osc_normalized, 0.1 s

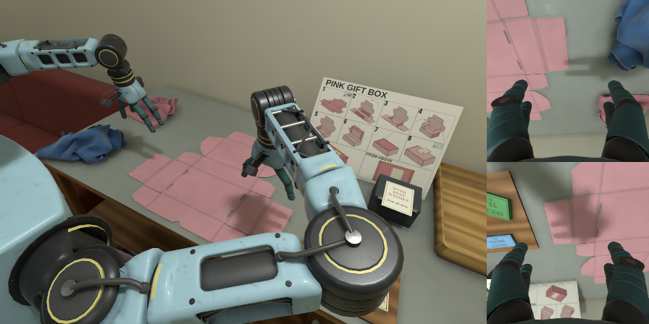R 493 -235 163, 20 0 -98, 0 100 0, 112, tips 19 -66 131, 19 66 131, -19 66 131, -19 -66 131. L 492 235 162, 21 0 -98, 0 100 0, 112, tips 19 66 131, 19 -66 131, -19 -66 131, -19 66 131. Base. Camera 31 -436 614, 66 41 -63, 56 -83 5

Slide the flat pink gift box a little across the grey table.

[0.007, 0.006, -0.002, 0.000, 0.000, 0.000, -1.00, 0.000, 0.000, 0.000, 0.000, 0.000, 0.000, 0.000, 0.000, 0.000, 0.000, 0.000, 0.000, 0.007, 0.006, -0.005, 0.000, 0.000, 0.000, -1.00, 0.000, 0.000, 0.000, 0.000, 0.000, 0.000, 0.000, 0.000, 0.000, 0.000, 0.000, 0.000, -0.054, -0.035, 0.019]
